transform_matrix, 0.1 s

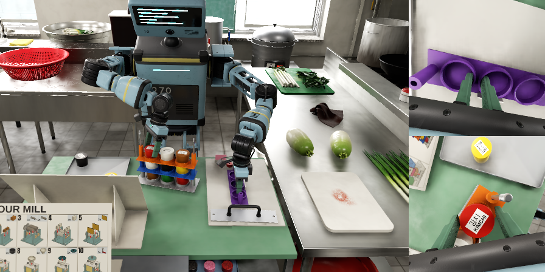R 502 -70 999, 13 -25 -96, -87 -50 1, 66. L 593 288 873, 0 0 -100, -100 1 0, 18. Base. Camera 1737 84 1733, -88 4 -47, 4 100 3
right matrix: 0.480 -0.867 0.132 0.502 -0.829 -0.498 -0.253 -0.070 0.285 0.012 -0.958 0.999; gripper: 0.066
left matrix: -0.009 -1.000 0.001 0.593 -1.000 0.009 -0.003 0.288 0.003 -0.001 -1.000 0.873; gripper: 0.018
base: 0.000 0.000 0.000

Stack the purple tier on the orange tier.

right matrix: 0.481 -0.867 0.132 0.502 -0.829 -0.498 -0.253 -0.070 0.286 0.012 -0.958 1.008
left matrix: -0.010 -1.000 0.001 0.593 -1.000 0.010 -0.004 0.287 0.004 -0.001 -1.000 0.883; gripper: 0.000
